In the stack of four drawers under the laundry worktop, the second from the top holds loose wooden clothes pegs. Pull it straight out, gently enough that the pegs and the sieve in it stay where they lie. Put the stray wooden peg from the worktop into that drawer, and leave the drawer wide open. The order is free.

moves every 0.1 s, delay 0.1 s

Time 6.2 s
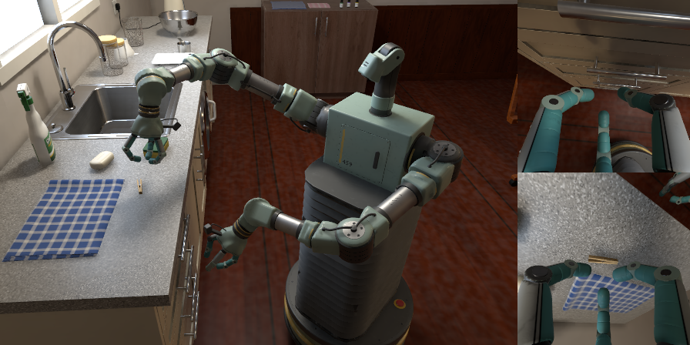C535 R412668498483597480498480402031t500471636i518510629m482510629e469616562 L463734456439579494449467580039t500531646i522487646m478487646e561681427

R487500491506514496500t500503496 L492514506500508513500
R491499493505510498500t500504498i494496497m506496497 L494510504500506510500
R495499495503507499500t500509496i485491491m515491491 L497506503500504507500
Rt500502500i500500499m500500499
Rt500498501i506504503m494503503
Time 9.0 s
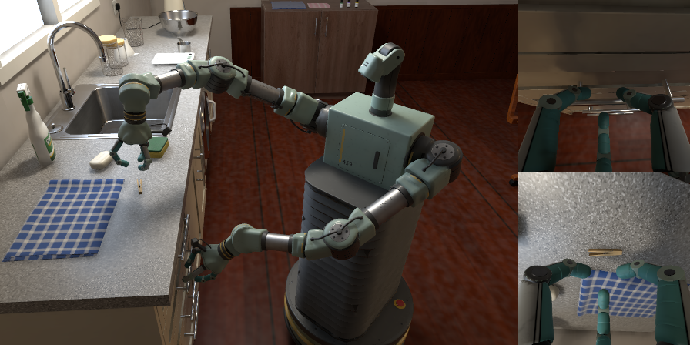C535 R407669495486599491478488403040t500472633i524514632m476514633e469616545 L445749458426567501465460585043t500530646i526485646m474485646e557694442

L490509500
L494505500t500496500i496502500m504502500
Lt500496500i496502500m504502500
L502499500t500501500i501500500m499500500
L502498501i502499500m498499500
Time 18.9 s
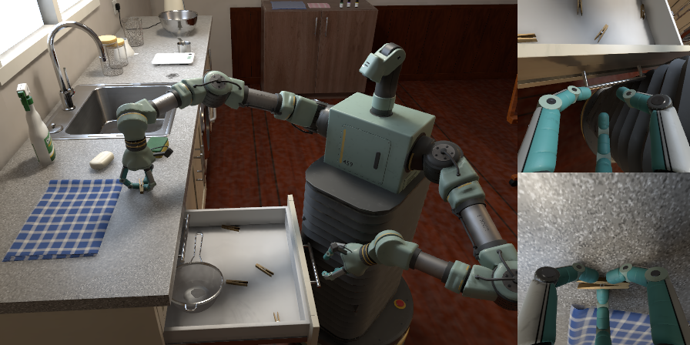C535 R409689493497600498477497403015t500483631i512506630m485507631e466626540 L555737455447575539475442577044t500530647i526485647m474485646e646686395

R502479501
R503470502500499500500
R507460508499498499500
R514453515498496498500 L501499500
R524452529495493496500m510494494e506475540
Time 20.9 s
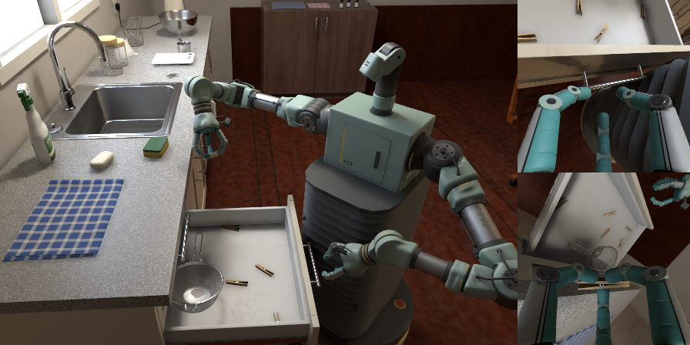C535 R463681520519579441514438422014t500484630i512504630m486507631e480666611 L555737455447575539475442577044t500530647i526485647m474485646e646685395

R537562478493495508500
R535562476496494508500
R534562475501493509500
R534562474504493509500
R532558476508492509500e486505481
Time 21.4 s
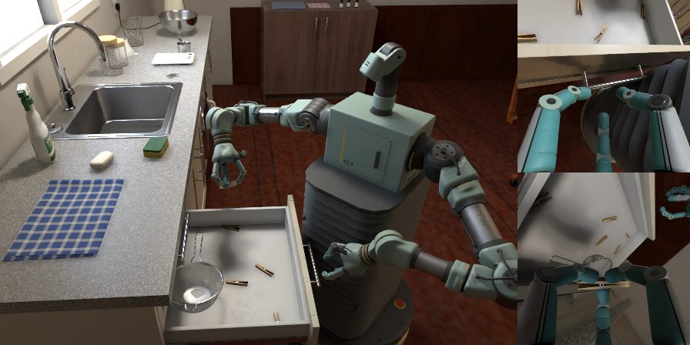C535 R477705511515575435526434430014t500484630i512504630m486507631e487685612 L555737455447575539475442577044t500530647i526485647m474485646e646685395

R530553478511492508500e481509473
R528547481514491508500e478515462
R527543484518490507500
R526536487520489506500
R524529491522488505500
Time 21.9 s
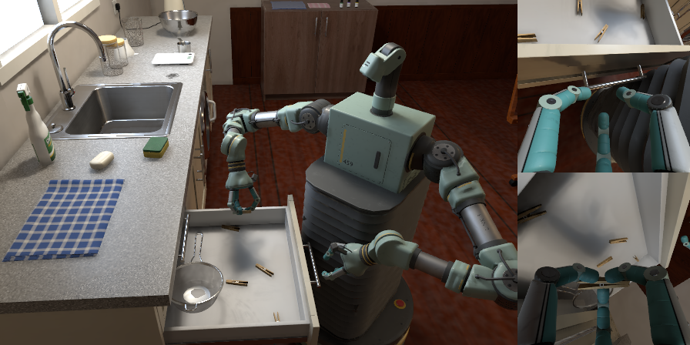C535 R487726503513584448541448425014t500484630i512504630m486507631e481689602 L555737455447575539475442577044t500530647i526485647m474485646e646685395

R521519494522489505500i493503497m510493493
R516511497520490504500
R512505499516493503500
R508502500512495502500
R506500501
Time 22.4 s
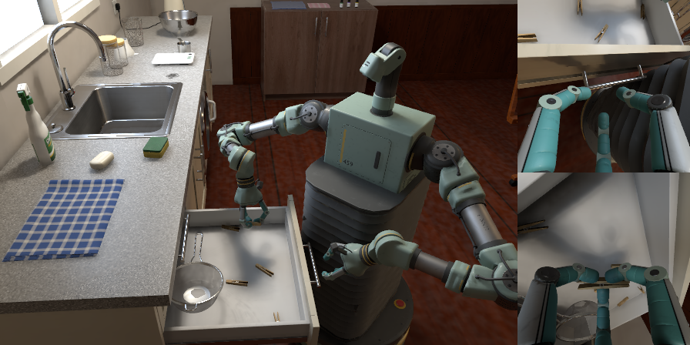C535 R495735501513596476554473421014t500484630i512504630m486507631e472695581 L555737455447575539475442577044t500530647i526485647m474485646e646685395

R504499501504498500500
R502499501
hold
hold
hold
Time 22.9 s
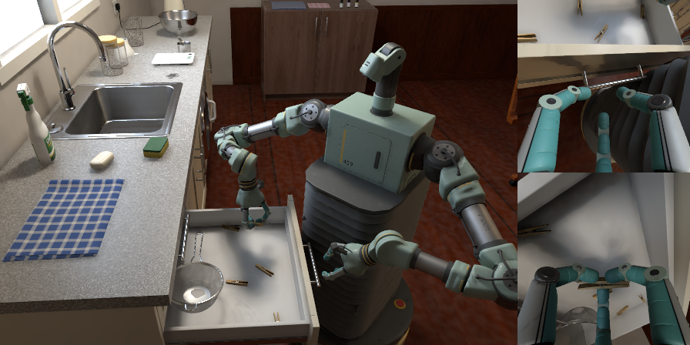C535 R496736501513597481556477421014t500484630i512504630m486507631e471695578 L555737455447575539475442577044t500530647i526485647m474485646e646685395

hold
hold
R500499500
hold
hold
Ri492504497
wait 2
R501503500501500501500
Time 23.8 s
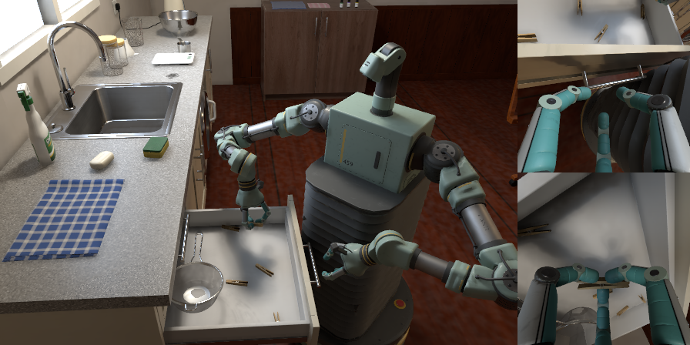C535 R496736501514597481556477421014t500484630i512504630m486507631e471695578 L555737455447575539475442577044t500530647i526485647m474485646e646685395

R501508500
R501517500503500502500
R501527500505500503500i494499496m511495494
R502538499507501505500
R502545499509501506500
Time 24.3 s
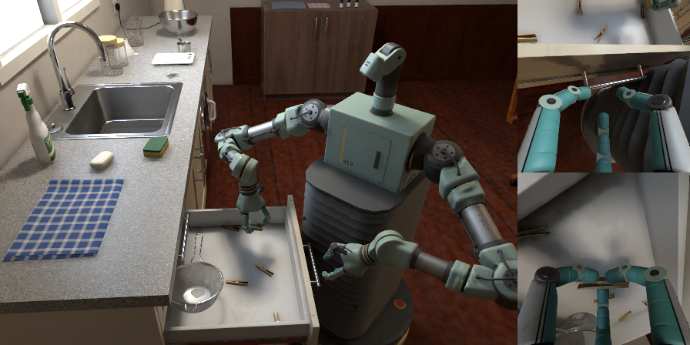C535 R496741501512598484557480420014t500484630i512504630m486507631e472697577 L555737455447575539475442577044t500530647i526485647m474485646e646685395

R502545499509501506500
R501541499509500506500e503514481
R501532500e501508486
R501524500504500503500m510494494e500504490
R501517500i493501497e500503495
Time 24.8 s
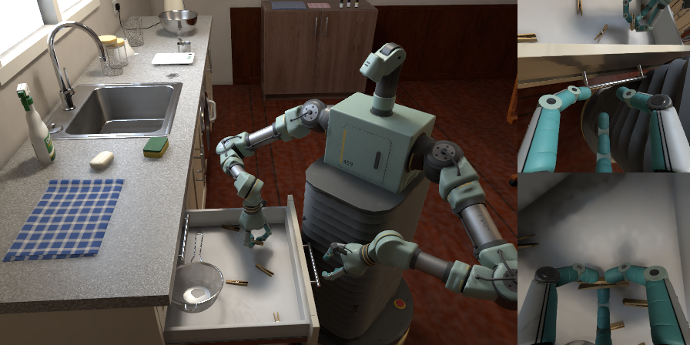C535 R496757500505600495557493418014t500484630i512503630m486507631e474703571 L555737455447575539475442577044t500530647i526485647m474485646e646686395

R501513501t500502498i495500497m508495495
Rt500501499i498500499m503498498
R501505501t500499500i501500500m499500500
Rt500498500i502502500m498501500
Rt500496500i503502500m497502500
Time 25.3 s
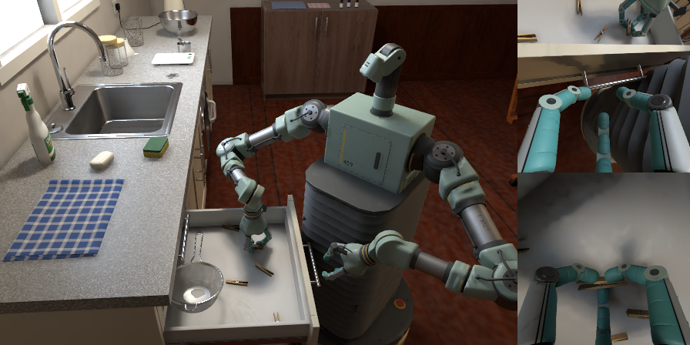C535 R496762500504600496557494418015t500483630i513503630m485508632e474704570 L555737455447575539475442577044t500530647i526485647m474485646e646686395

Rt500495500i504503500m497502500
R500499500t500492502i507507502m493504501
Rt500492503m493505501
Rt500492503i505506502m493505501
Rt500493503m495504501
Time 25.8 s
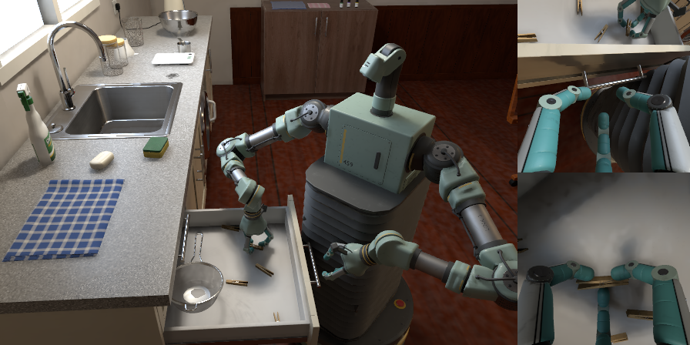C535 R496762500504600496557494418033t500475631i520510631m478513632e474704570 L555737455446575539475442577044t500530647i526485647m474485646e646686395

R500496501i501502501m500500501
R500492501
R501486501t500497503m502498500
R501478501t500500501
R501466501499500500500t500504499
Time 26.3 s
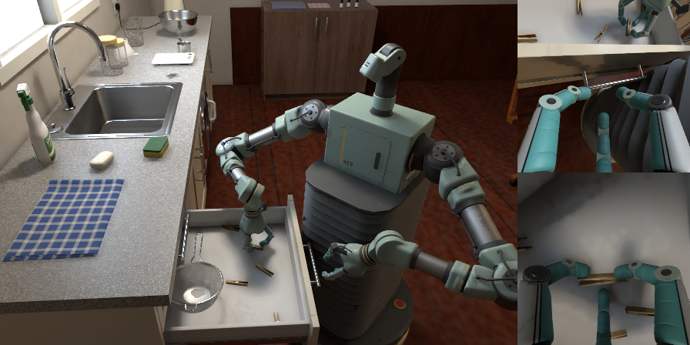C535 R496759500504600496557494418038t500470634i521512632m478513633e473702570 L555737455447575539475442577044t500530647i526485647m474485646e646686395

R500455501498500499500t500500499i505503501m496502500
R500442501497500497500t500498499m495503500
R500432500496500495500i505503500m496503500
R500426500495500493500
R500425501494500493500
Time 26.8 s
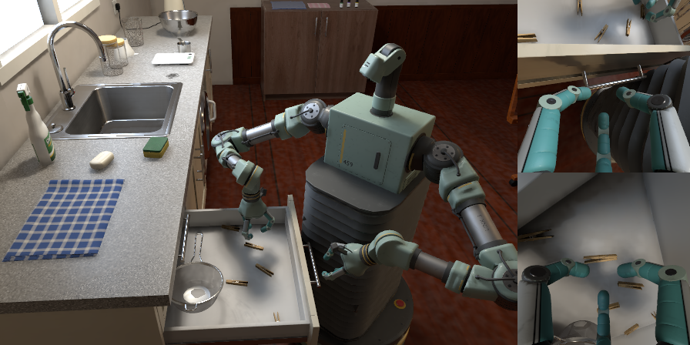C535 R496741500507600493557490418045t500469633i526515633m474515633e469696570 L555737455447575539475442577044t500530647i526485647m474485646e646686395

R501431501495500493500
R501441502495500495500
R501456501497499496500
R501469501498499497500
R501482501
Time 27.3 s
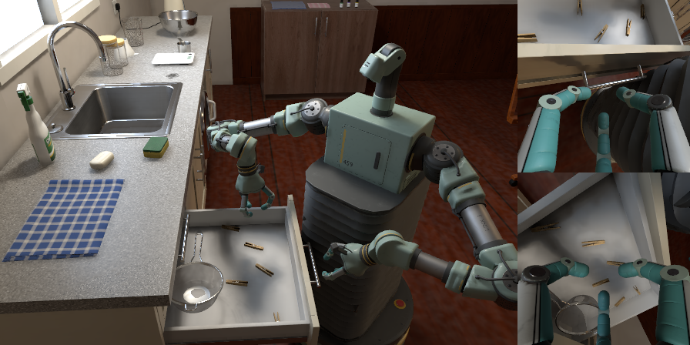C535 R496718500514598486556481419046t500469633i527515632m473516633e465685570 L555737455447575539475442577044t500530647i526485647m474485646e646686395

R501490500499500499500
hold
hold
hold
hold
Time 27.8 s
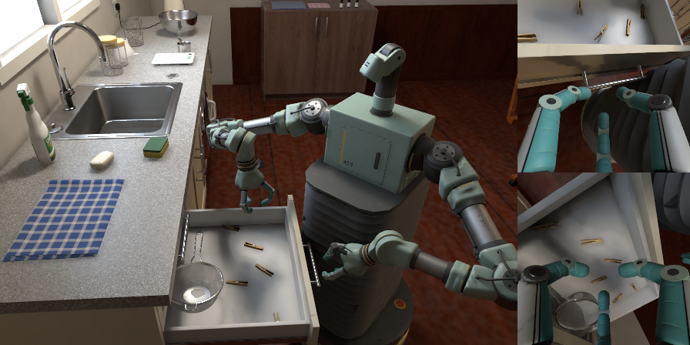C535 R496714500515598486556479420046t500469633i527515632m473516633e464683570 L555737455447575539475442577044t500530647i526485647m474485646e646686395

hold
hold
hold
hold
hold
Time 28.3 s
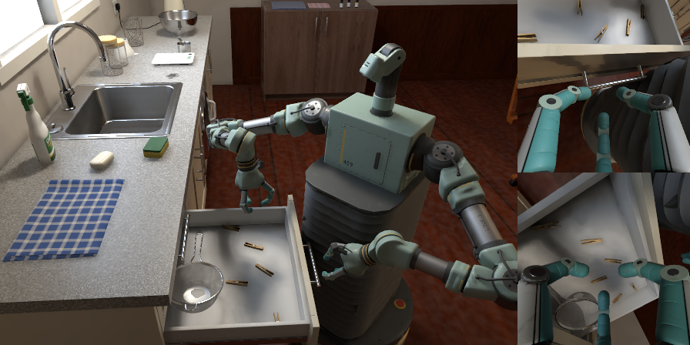C535 R496714500515598485556479420046t500469633i527515632m473516633e464683570 L555737455447575539475442577044t500530647i526485647m474485646e646686395

done
